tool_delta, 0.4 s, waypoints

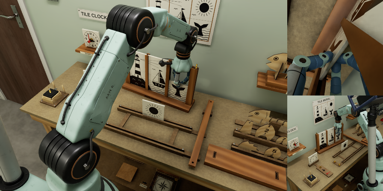R 161 633 794, -1 100 -1, 49 1 87, 2, tips 0 -12 146, 5 5 144, -5 5 145. Base. Camera 754, -1 66 75, 100 1 0

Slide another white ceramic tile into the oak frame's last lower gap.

R500500500500500500510t500493500i505503501m494503501 B500500500
